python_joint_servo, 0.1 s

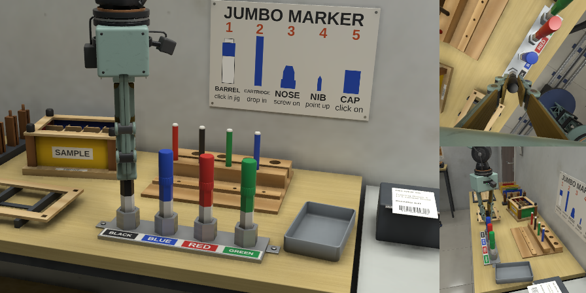R joints 15 39 106 0 35 51, 751 -200 129, 0 0 -100, -92 -40 0, 23. Torso joints 144. Camera -163 -594 508, 92 23 -33, 25 -97 2
arm.servo_j([0.268, 0.681, 1.856, -0.006, 0.605, 0.896])
arm.gripper.move(0.023)
torso.move(0.144)

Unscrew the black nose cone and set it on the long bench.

arm.servo_j([0.268, 0.681, 1.856, -0.007, 0.604, 0.547])
arm.gripper.move(0.000)
